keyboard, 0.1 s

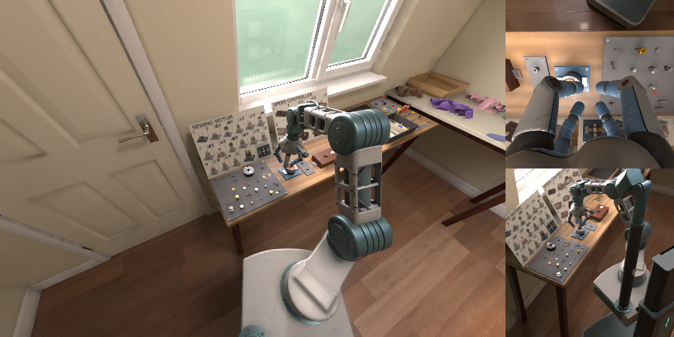R 171 628 572, -1 100 0, -95 -1 31, 36, tips 0 -28 157, 28 0 157, 0 28 157, -28 0 157. Base. Head -1 50. Camera 1497, 0 77 64, 100 0 0

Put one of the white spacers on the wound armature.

> a11 f2 s9 x1
